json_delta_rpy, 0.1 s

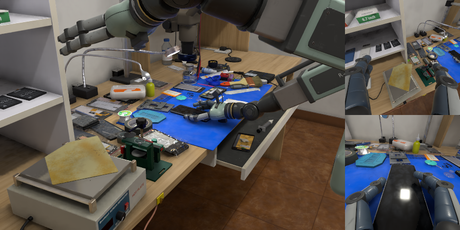R 678 -161 18, 97 -4 -25, -1 -99 12, 67, tips 0 -44 146, 12 32 147, -12 47 147. L 565 407 397, 84 -23 -50, -35 -92 -16, 126, tips 0 75 145, 12 -74 147, -12 -74 147. Camera 129 860 536, 48 -77 -42, -85 -53 0

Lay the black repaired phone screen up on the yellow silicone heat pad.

{"right": {"grip": 0.36, "thumb": {"thumb_x": 0.0, "thumb_y": 4.0, "thumb_z": -0.5}, "index": {"index_x": 0.0, "index_y": -2.9, "index_z": -0.2}, "middle": {"middle_x": 0.0, "middle_y": -3.1, "middle_z": 0.4}}}
